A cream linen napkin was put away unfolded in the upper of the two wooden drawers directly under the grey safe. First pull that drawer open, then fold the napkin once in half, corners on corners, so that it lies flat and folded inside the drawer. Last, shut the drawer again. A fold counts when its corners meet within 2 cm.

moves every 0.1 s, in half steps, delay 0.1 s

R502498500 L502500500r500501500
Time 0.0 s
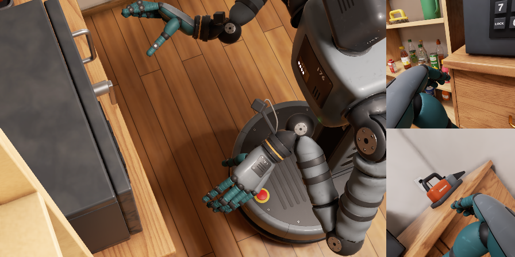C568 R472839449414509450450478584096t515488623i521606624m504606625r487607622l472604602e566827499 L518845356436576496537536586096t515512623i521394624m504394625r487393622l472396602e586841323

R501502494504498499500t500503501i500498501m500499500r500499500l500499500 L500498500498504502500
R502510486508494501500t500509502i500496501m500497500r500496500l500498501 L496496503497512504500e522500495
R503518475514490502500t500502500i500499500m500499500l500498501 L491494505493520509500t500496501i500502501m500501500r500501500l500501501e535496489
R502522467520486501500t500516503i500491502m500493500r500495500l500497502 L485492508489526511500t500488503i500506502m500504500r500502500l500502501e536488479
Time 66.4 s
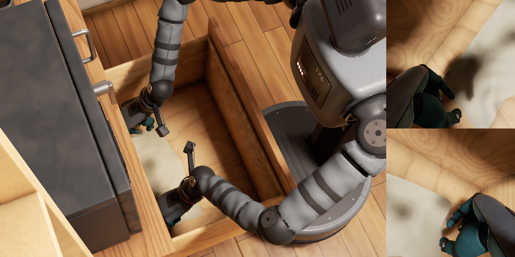C568 R472909413521598504404522482009t515529624i515563625m507544574r490540565l478539559e500811462 L497909356523597494596478520008t515470624i516437625m506456574r490460565l479460559e547818325

R557512521499492496500t500506499i501495499m500500499r500500499l501501499 L557510531516492500500t500496499i500504499m500500499r500500499l500500499
R542508515499494496500t500502500i500498500m499500500r500501500l501500500 L541508523512494498500t500498500i500502500m499500500r500500499l501500500
R523504507t501506498i501494498m500500499r500500499 L522504511506496499500t500497500i500502500m499500500
Rt500500501i500501500m500500501r500500501l500500501 Lt501493498i501506498m500500498r500500499l500500499
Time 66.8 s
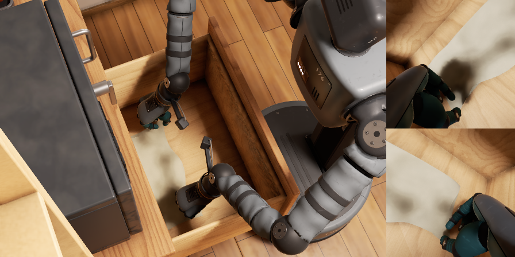C568 R483911417523597505406524476005t515532624i516561625m506544573r490541566l479539559e503812469 L508911363523597505594476523006t515469624i516439625m506457574r490460565l479461559e554822320

L502500500t500499500i500499500m501500500r500500501l500500501
Ri499503501 Lt500498500i500502500r500500501l500501500
R500502500t500499500 L502502498t500495499i501505499m500500498r500499498l500500498
R502514500 L503514494t501489496i502512496m500500497r500500497l501500497e499500504
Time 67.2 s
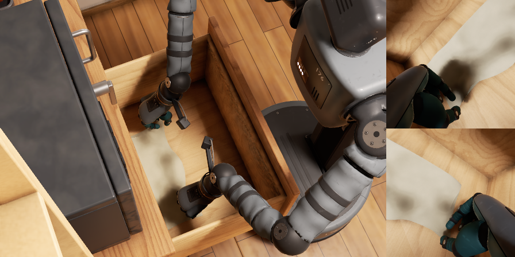C568 R483911417524597505406524476005t515532625i516561625m506544574r490540566l479539560e503812469 L508911363523597506594476524001t516465624i516441625m507457573r490460566l479461559e554822320

R502526500 L507526489t499504501i499496501m500500501r500500501l500500501e501506506
R502528500 L507528489r500500502l500500502
R502524500 L505524491r500500502l500500502
R502518498 L503520496t500503501
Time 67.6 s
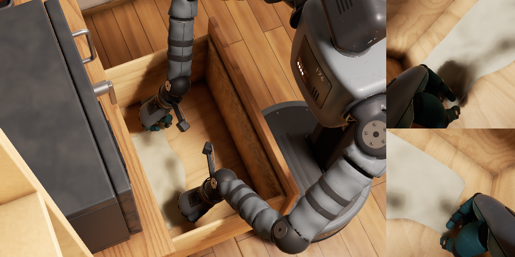C568 R483917417524597505406524476006t515532624i515562625m506544574r490540566l479539560e504815467 L509916361523597505594476524003t515466624i516440625m507457574r490460566l479461559e555823321

R502516500 L502516500
L502510502i500499500
L500502500
R501500504
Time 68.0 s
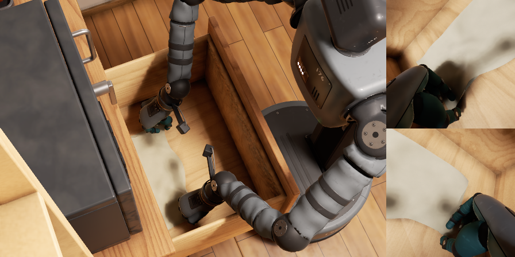C568 R483919417524597505406524476005t515532624i515561625m506544574r490540566l479539560e505818466 L509919360523597505594476524005t515468624i516440625m507456574r490460566l479461559e555825323

R499502508e496496497 L502500498i500498501
R499500510 L503500496i499497501
R497500510i500502501
R497500510 L503502496i499497501
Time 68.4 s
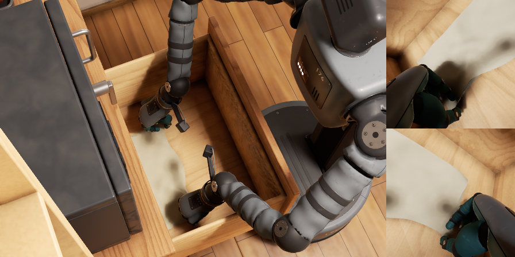C568 R483919418524597505406524476005t515532624i516560625m506544574r490540566l479539560e504817466 L509919360523597506594476524005t515468625i516440625m507456574r490460566l479461559e556825322

R499500510 L503502496i499496501
R499500510i499503501 L503502494
R499500510 L505502493
hold
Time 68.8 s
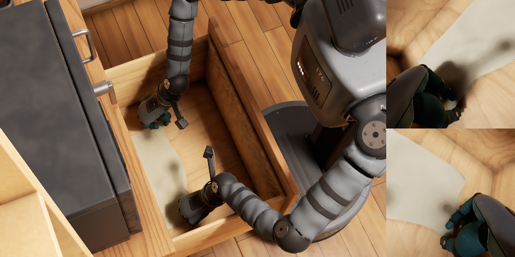C568 R482919420524597505406524476005t515532624i516560626m506544574r490540566l479539560e504816467 L509919360523597506594476523005t515468625i516440625m507457574r490460566l479461559e556825322

Ri499503500 Li499495501
hold
hold
R502494500i499503501 L502496498
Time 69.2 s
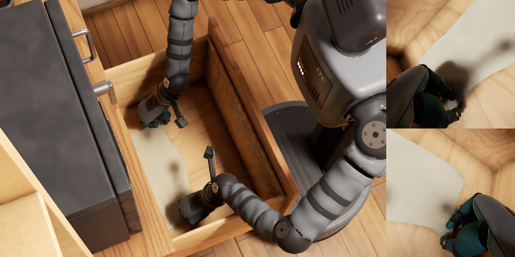C568 R482919421524597505406524476005t515532624i515561625m506544574r490540566l479539560e504816468 L509919359523597506594476523005t515468625i515439625m507456574r490460566l479461559e556825321

R502486500 L502488498
R500476498i500501500 L502476498
R500466498500500502500i500498499 L502466500i500501500
R499460492495498505500 L502458502i500503499e494474485
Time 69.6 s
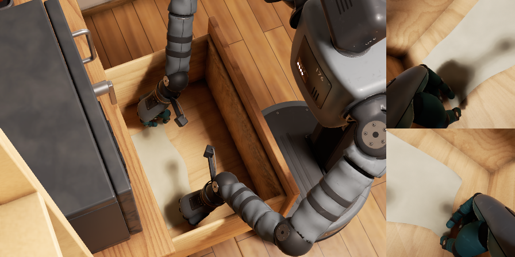C568 R482916421523597505406524477006t515532624i515563626m506544574r490540566l479539560e504815469 L509916359523597505594476524007t515468625i515435626m507456574r490460566l479461559e556824320

R498458482487496510500i500499500 L503448504
R495446474478496515500 L505430507
R496432470472494518500 L505414509
R494422472471494522500 L505404509e493450475
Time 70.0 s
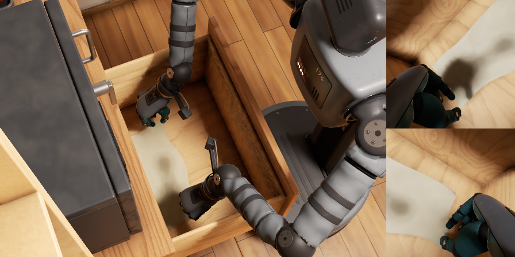C568 R480905416515599494405513472006t515532624i515562626m506544574r490540566l479539560e505811475 L510902360523597505594476524006t515468625i515438625m507456574r490460566l479461559e556817315

R495420478471494522500 L505402509e491448477
R496416486471494524500e526478547 L505402509e493450481
R497414492473496526500 L506402511e494452485
R500414500473496526500 L503400510500500500500e492448487
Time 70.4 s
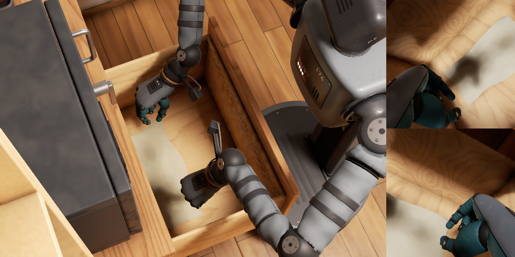C568 R478886411498596473406489467006t515532624i515562626m506544574r490540566l479539560e511807486 L511881362523597506594477524006t515468625i515438625m507456574r490460566l479461559e555807310

R505414509475496525500 L505402509e491446491
R511414519478498529500 L506402511
R513418524478500531500 L505402509
R520424530478502531500 L505404509
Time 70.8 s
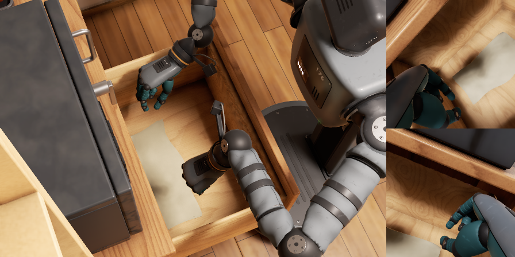C568 R479867413479587456412464469006t515532624i515562626m506544574r490540566l479539560e520801497 L511859365522597505594477524006t515468625i515438625m507456574r490460566l479461559e553795308

R528430533480502531500 L505412507
R535436538480502531500 L503432508
R544442541480504531500 L503452506500500500500
R556446543482504533500 L502474502
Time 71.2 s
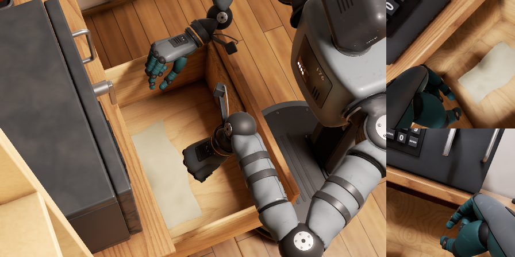C568 R484851421460573444423440478006t515532624i515562626m506544574r490540566l479539560e530794505 L512842367523597505594477524006t515468625i515438625m507456574r490460566l479461559e552786308

R567452546482504533500 L502492500
R577460548482504529500
R587466549483502524500
R595474548486500518500
